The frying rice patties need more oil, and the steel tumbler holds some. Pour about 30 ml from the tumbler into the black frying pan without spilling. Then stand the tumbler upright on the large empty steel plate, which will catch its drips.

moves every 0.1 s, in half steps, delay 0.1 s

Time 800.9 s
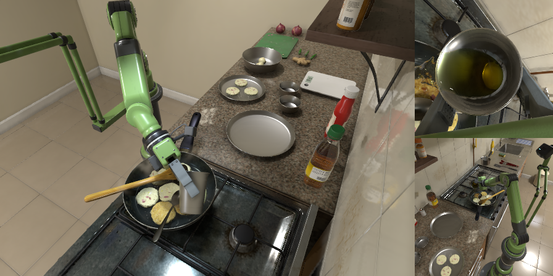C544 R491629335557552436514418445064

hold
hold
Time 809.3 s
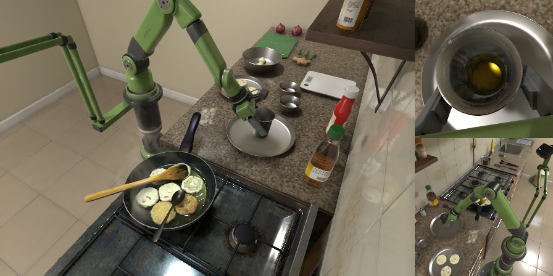C544 R549652424562579495490501400084

hold
hold
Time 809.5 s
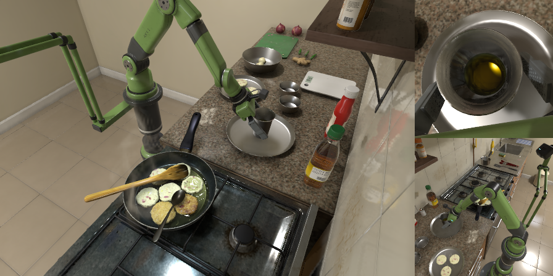C544 R549652424562579495490501400104

R500498500
R494488501
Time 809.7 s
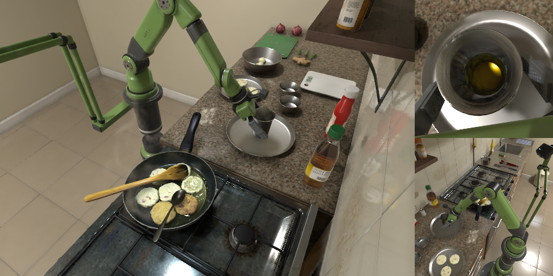C544 R549652424562579495490501400104

R488472502
R475450502
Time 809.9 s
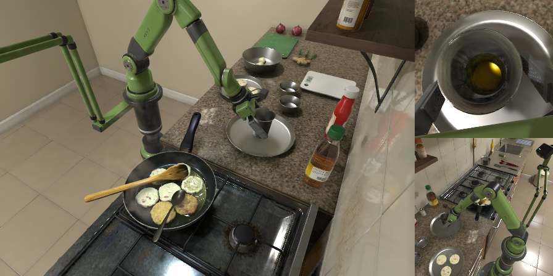C544 R548651424562579495490501400104

R467434503
R459422503
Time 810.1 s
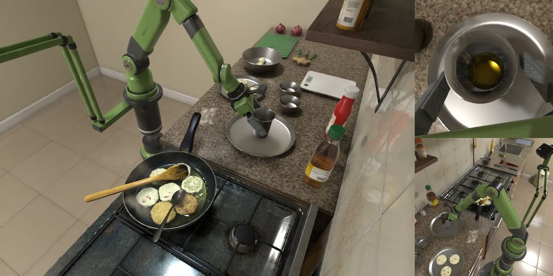C544 R546647425562579495490501400104

R455420505
R452422506
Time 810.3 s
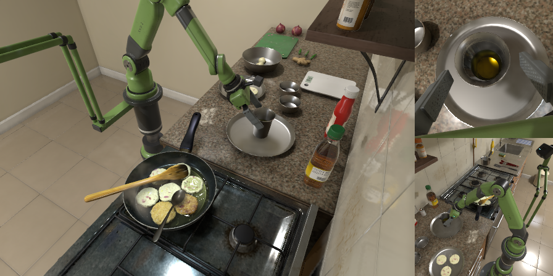C544 R542639425562578494490501400104

R453430504
R463448504
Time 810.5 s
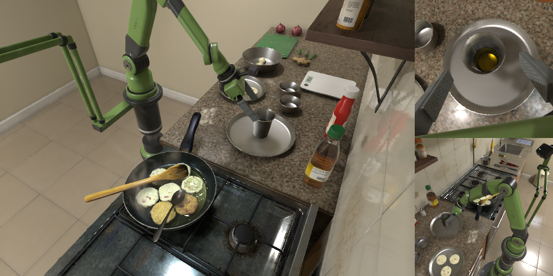C544 R537630425562578494490501400104

R475464502
R488482502
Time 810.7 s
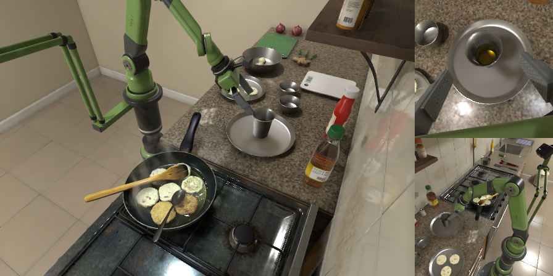C544 R533625426562578494490501400104

hold
hold
